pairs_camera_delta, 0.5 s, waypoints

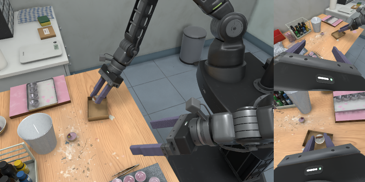R -179 30 921, -57 79 22, -57 -57 59, 37. L 26 125 582, -78 20 59, 48 -41 77, 110. Camera 721, 0 -72 -69

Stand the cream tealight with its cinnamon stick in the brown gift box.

R: position x=+1 y=+24 z=+25 rotation rx=+0.0 ry=+0.1 rz=+0.0 grip=-3 | L: position x=+0 y=+0 z=+0
